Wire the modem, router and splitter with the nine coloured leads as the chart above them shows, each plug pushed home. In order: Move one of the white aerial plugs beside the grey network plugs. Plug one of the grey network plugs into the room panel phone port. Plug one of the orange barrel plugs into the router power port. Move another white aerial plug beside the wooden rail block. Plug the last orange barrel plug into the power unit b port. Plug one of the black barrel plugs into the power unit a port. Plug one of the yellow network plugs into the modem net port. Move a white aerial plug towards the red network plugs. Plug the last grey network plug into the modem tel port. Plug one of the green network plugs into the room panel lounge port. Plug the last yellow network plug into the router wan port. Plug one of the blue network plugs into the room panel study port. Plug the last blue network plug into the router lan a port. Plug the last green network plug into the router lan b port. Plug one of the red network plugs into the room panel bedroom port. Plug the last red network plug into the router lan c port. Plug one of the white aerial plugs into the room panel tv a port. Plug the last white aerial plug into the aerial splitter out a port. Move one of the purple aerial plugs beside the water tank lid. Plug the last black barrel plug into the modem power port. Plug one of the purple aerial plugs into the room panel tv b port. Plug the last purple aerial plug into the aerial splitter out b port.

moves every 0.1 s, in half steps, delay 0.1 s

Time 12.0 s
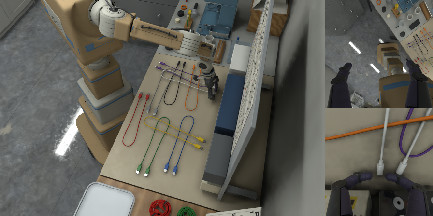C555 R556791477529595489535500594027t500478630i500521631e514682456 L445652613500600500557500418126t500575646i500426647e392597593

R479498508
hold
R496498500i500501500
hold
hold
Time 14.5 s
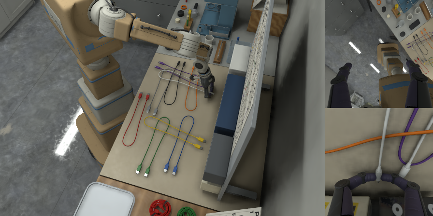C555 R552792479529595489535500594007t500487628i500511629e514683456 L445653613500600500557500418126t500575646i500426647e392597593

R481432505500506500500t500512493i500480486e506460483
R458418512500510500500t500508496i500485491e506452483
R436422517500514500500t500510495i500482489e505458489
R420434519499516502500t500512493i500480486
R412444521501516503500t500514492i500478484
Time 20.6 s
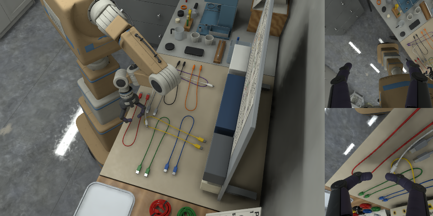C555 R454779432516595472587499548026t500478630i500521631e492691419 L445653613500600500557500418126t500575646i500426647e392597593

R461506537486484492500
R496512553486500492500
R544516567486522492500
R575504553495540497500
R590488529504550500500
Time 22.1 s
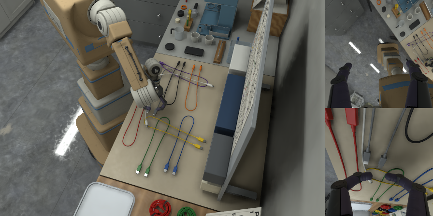C555 R478783447496593463600500491026t500478630i500521631e473709418 L445653613500600500557500418126t500575646i500426647e393597593

hold
hold
hold
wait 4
R498514496
R496532491500502500500
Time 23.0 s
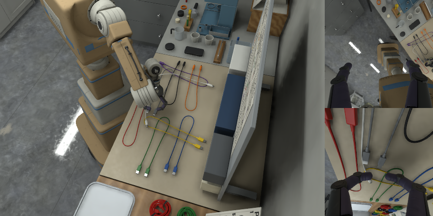C555 R478783447497593463600500491026t500478630i500521631e473709418 L445653613500600500557500418126t500575646i500426647e393597592

R495534492
R495530497e454528510
R499518509498500499500e472522511
R505504519e490514513
R509500527e501512514
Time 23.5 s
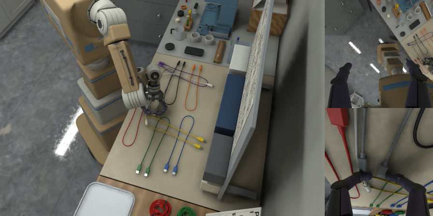C555 R478791447496593462600500490026t500478630i500521631e463716420 L445653613500600500557500418126t500575646i500426647e393597593

R508498526e502510513
R504498516
hold
hold
hold
hold
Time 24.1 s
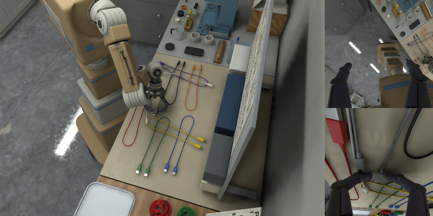C555 R480791451496593462600500490026t500478630i500521631e463718422 L445653613500600500557500418126t500575646i500426647e393597592

R497504498t500505500i500495500
R494510494503500499500
Ri500495500
Rt500502501i500496501
Ri500496501
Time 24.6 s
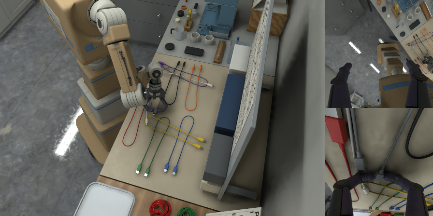C555 R479792451496593464600500490017t500483629i500516630e461719422 L444653613500600500557500418126t500575646i500426647e393597593

Rt500502501i500496501
Rt500500499i500497499
Rt500507496i500487493
Rt500513492i500479486
R497498501t500515492i500478485e493502500
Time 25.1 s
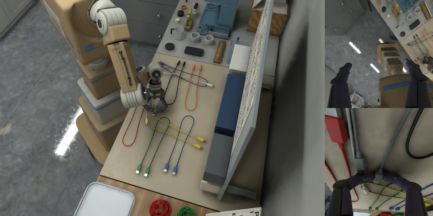C555 R479792451496593464600500490012t500484628i500512628e461719422 L445653613500600500557500418126t500575646i500426647e393597593

R497482501t500516491i500477485e501492491
R498466499498500499500t500515492i500478487e509482482
R493462481t500511494i500482490e499474471
R487468464t500507496i500487493e480472464
R484478450t500507497i500489494e459476463
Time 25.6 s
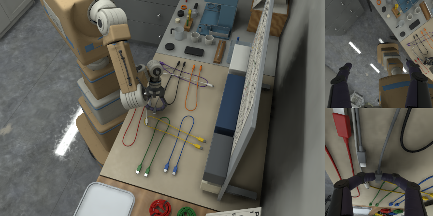C555 R479787449497593463600500490010t500486629i500512630e461715418 L445653613500600500557500418126t500575646i500426647e393597593

R482488445500500500500e443482470
R482494442t500508496i500488493e432486477
R482496442t500510494i500485491e422490485
R483496443t500511493i500483489e412496498
R484498446t500513492i500480487e408502512
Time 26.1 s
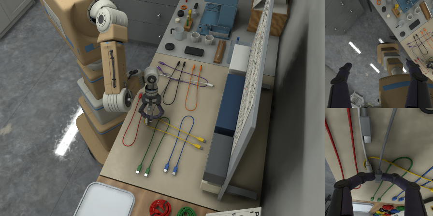C555 R475784435496593464599500490010t500485629i500512630e445710411 L445653613500600500557500418126t500575646i500426647e393597593

R483498443t500515491i500478485e402510527
R483500440t500516489i500476482e407518542
R483500440e414524560
R483500443t500518489i500474482e431532575
R483500443e448538585
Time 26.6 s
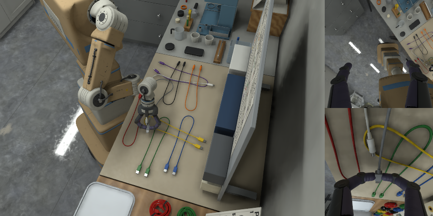C555 R471784420496593464599500490009t500486629i500512630e420714420 L445653613500600500557500418126t500575646i500426647e393597592

R483502443e470544592
R483502443e493548596
R482502445e514548595
R480502444e535546592
R483504447e547540576
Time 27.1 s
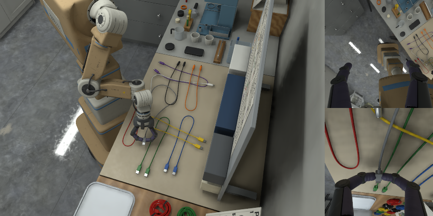C555 R467784404497593464600500490009t500487630i500512630e414726446 L445653613500600500557500418126t500575646i500426647e393597593

R484504457
R488504467
R493502481
R497502493
R498500499t500514491i500477485
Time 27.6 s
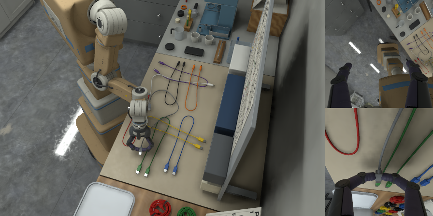C555 R464784393496593464600500490009t500487630i500512630e424733459 L445653613500600500557500418126t500575646i500426647e393597592

Rt500510493i500482489
Rt500508495i500486492
hold
R497494501500498500500
R502482504503488499500
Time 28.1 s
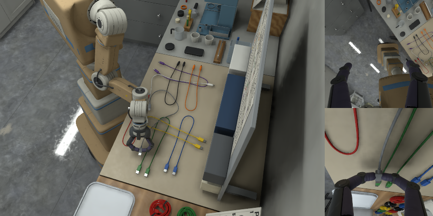C555 R464785393496593463600500490009t500486630i500512630e425733460 L445653613500600500557500418126t500575646i500426647e393597592

R509468512505478499500
R529458534514468499500
R548456555525462501500t500509494i500485491
R561460570526462504500t500511493i500483489
R569466575521464504500t500513492i500480487
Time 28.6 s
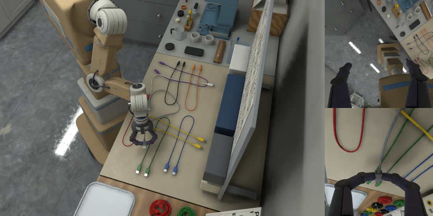C555 R470777400503596473599500512009t500486630i500512630e420731454 L445653613500600500557500418126t500575646i500426647e393597592

R574476578515468502500t500514491i500478485e522496460
R579482581507470500500t500516489i500476482
R582488580501470498500t500517488i500474480
R582492580498472496500
R587496581494472494500
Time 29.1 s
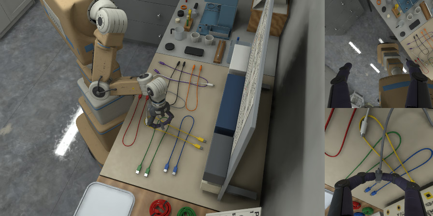C555 R490772421506598483591501541009t500486630i500512630e425729443 L445653613500600500557500418126t500575646i500426647e393597593

R587498576495470492500
R589500573495468492500
R591504574495466492500
R591506570495466492500
R590508567495464490500
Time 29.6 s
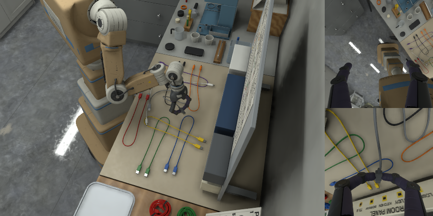C555 R514773441516597480576501565009t500486630i500512630e442731439 L445653613500600500557500418126t500575646i500426647e393597593

R591508565495462490500
R593510563496462491500
R593512559497462489500
R590514552497462489500
R579516536498466492500
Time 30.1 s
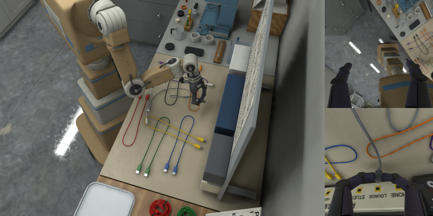C555 R539777457529594482551501586009t500486630i500512630e459733450 L445653613500600500557500418126t500575646i500426647e393597593

R562516514500472493500
R536512503500482496500
R514504499501492498500
R503498499501496498500t500516489i500475482
Rt500513492i500480487
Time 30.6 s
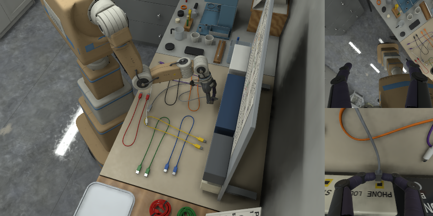C555 R553781462535593488531501595009t500486630i500512630e466733459 L445653613500600500557500418126t500575646i500426647e392597593

Rt500509495i500485492
Rt500508495i500487492
R500498500
R505498503502500497500
R511498505503498495500
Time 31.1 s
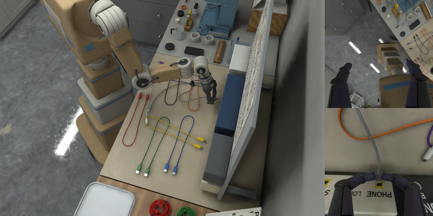C555 R554781462536593489530500595009t500486630i500512630e466733460 L445653613500600500557500418126t500575646i500426647e392597593

R511498502
R510496499
R510496495
R510496495
R509494496
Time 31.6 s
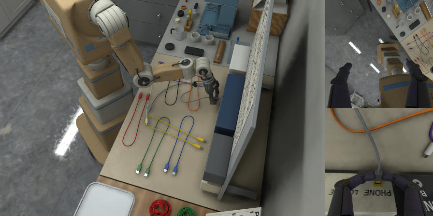C555 R557782462537592490530498596009t500486630i500512630e467732462 L445653613500600500557500418126t500575646i500426647e392597593

R508494498t500509495i500485492
R508496498t500511494i500483490
R507496497t500513492i500480488
R507496497t500514491i500478486
R507496497t500516489i500476483
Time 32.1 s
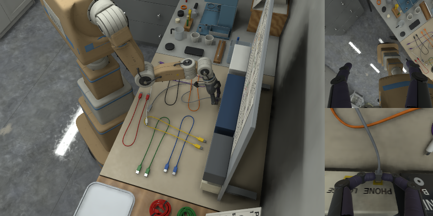C555 R559782461537592490530498595009t500486630i500512630e469732462 L445653613500600500557500418126t500575646i500426647e393597593

R509496496t500517488i500474481
R512496496
R518494494
R520494494
R518496494
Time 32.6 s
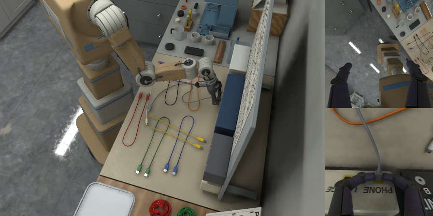C555 R560782461537592490530498595009t500486629i500512630e471731462 L444653613500600500557500418126t500575646i500426647e393597593

R518496494501500498500
hold
hold
hold
R509496496
R501498498t500513492i500479487
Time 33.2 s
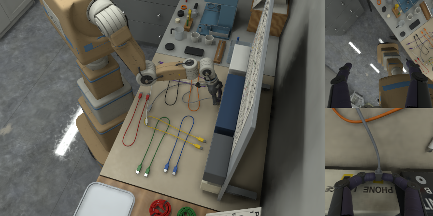C555 R560782461537593490530498595009t500486629i500512630e472731462 L444653613500600500557500418126t500575646i500426647e393597593

R500498500500502500500t500505497i500492496
Rt500499500i500501500
R501498498500500500500t500497500i500503500
Rt500495500i500505500
Rt500494500i500507500
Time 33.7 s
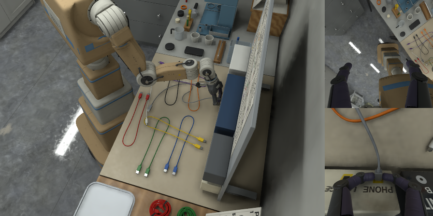C555 R561782461537592490530498595014t500483629i500514630e471731462 L445653613500600500557500418126t500575646i500426647e393597593

Rt500497501i500505501
Rt500500501
R495494501 L495498501
R489484503497500501500
R482470506497498501500t500498500i500502500
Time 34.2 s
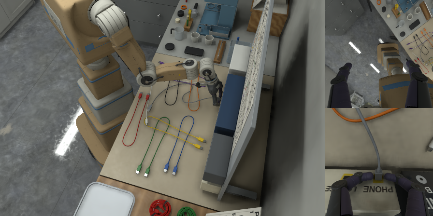C555 R560781461537592490530498595023t500480630i500519631e471731462 L445652613500600500557500418126t500575646i500426647e392597593

R474456512497490501500
R468452522499482502500
R473466552500470500500
R481482585500458500500
R492498601500454500500
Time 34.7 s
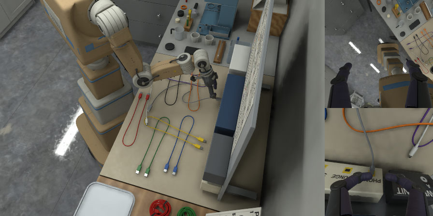C555 R554772469538592495513500599026t500478630i500521631e467733462 L445652613500600500557500418126t500575646i500426647e392597593

R499506605501456498500
R503506603501456498500
R504500601500452500500
R505494599499448502500
R503490595500448504500
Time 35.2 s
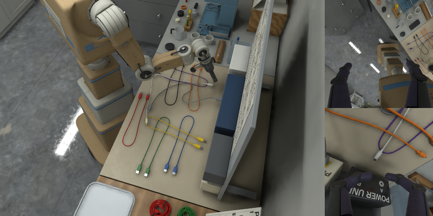C555 R555774497537592511470501595026t500478630i500521631e468732472 L445652613500600500557500418126t500575646i500426647e393597593

R498492588500446504500
R490496585500442504500
R478504575498440503500
R467512566498440503500e506488536
R460520558498440503500e502490532
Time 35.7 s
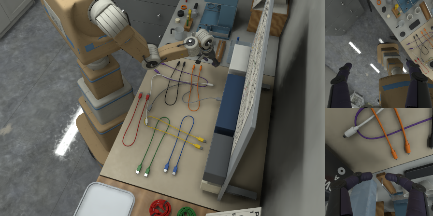C555 R552774520523594525426501567026t500478630i500521631e475727484 L445652613500600500557500418126t500575646i500426647e392597593

R459526552497440501500
R468530537497448501500
R480528521497460501500
R491518506499478502500
R495508501500490500500
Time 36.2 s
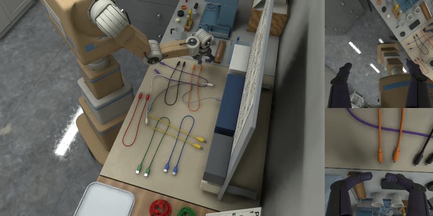C555 R544782530509595529404501528026t500478630i500521631e476725489 L445652613500600500557500418126t500575646i500426647e392597592

hold
hold
hold
hold
R500514504
R501530510501498503500
